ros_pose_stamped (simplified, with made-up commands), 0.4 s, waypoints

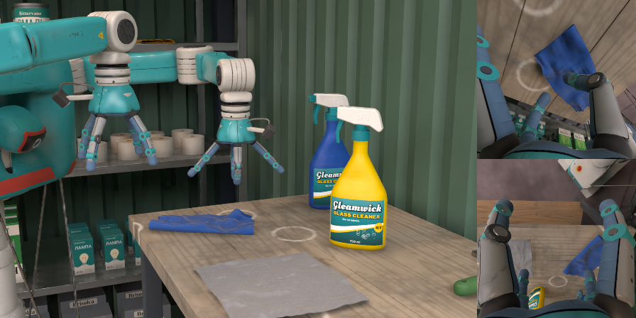R 413 -69 1075, 0 0 -100, 0 100 0, 126, tips 0 -73 123, 72 0 123, 0 72 123, -72 0 123. L 527 196 988, -1 1 -100, 48 -88 -1, 28, tips 0 21 123, 96 0 109, 0 -21 123, -94 0 110. Camera 996 -903 1278, -38 90 -21, 92 39 -1
right_pose: {position: {x: 0.4130, y: -0.0691, z: 1.0748}, orientation: {x: 0.001, y: -1.000, z: 0.000, w: 0.001}}
right_gripper: {position: 0.1261}
right_thumb: {thumb_x: 0.0000, thumb_y: -0.0725, thumb_z: 0.1232}
right_index: {index_x: 0.0724, index_y: 0.0000, index_z: 0.1233}
right_middle: {middle_x: 0.0000, middle_y: 0.0724, middle_z: 0.1233}
right_ring: {ring_x: -0.0724, ring_y: 0.0000, ring_z: 0.1233}
left_pose: {position: {x: 0.5266, y: 0.1960, z: 0.9882}, orientation: {x: -0.969, y: -0.246, z: 0.003, w: 0.005}}
left_gripper: {position: 0.0281}
left_thumb: {thumb_x: 0.0000, thumb_y: 0.0207, thumb_z: 0.1230}
left_index: {index_x: 0.0958, index_y: 0.0000, index_z: 0.1089}
left_middle: {middle_x: 0.0000, middle_y: -0.0208, middle_z: 0.1230}
left_ring: {ring_x: -0.0944, ring_y: 0.0000, ring_z: 0.1102}

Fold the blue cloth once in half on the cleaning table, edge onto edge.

right_pose: {position: {x: 0.4128, y: -0.0690, z: 1.0748}, orientation: {x: 0.001, y: -1.000, z: 0.000, w: 0.001}}
left_pose: {position: {x: 0.5490, y: 0.1994, z: 0.9895}, orientation: {x: -0.966, y: -0.257, z: 0.003, w: 0.005}}
left_gripper: {position: 0.0284}
left_thumb: {thumb_x: 0.0000, thumb_y: 0.0206, thumb_z: 0.1228}
left_index: {index_x: 0.0961, index_y: 0.0000, index_z: 0.1087}
left_middle: {middle_x: 0.0000, middle_y: -0.0214, middle_z: 0.1230}
left_ring: {ring_x: -0.0965, ring_y: 0.0000, ring_z: 0.1082}
